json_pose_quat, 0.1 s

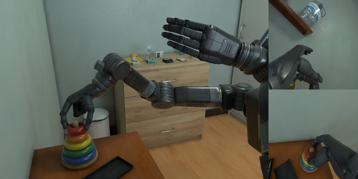R 748 -154 118, 24 45 -86, 89 -46 0, 49, tips 15 15 124, 24 79 125, 6 79 125, -10 43 56, -22 42 51. L 463 -33 396, 44 -89 12, -81 -45 -38, 96, tips 15 12 123, 21 -106 124, 4 -106 125, -13 -107 122, -28 -104 102. Camera 741 492 466, -25 -90 -36, -96 28 -3
{"right": {"position": [0.748, -0.154, 0.118], "rotation": [0.135, -0.825, -0.500, -0.226], "gripper": 0.049, "thumb": [0.015, 0.015, 0.124], "index": [0.024, 0.079, 0.125], "middle": [0.006, 0.079, 0.125], "ring": [-0.010, 0.043, 0.056], "little": [-0.022, 0.042, 0.051]}, "left": {"position": [0.463, -0.033, 0.396], "rotation": [0.260, 0.486, -0.454, 0.700], "gripper": 0.096, "thumb": [0.015, 0.012, 0.123], "index": [0.021, -0.106, 0.124], "middle": [0.004, -0.106, 0.125], "ring": [-0.013, -0.107, 0.122], "little": [-0.028, -0.104, 0.102]}}

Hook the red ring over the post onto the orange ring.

{"right": {"position": [0.748, -0.155, 0.117], "rotation": [0.136, -0.826, -0.499, -0.225], "gripper": 0.035, "thumb": [0.015, 0.019, 0.124], "index": [0.024, 0.077, 0.126], "middle": [0.006, 0.076, 0.125], "little": [-0.021, 0.041, 0.052]}}
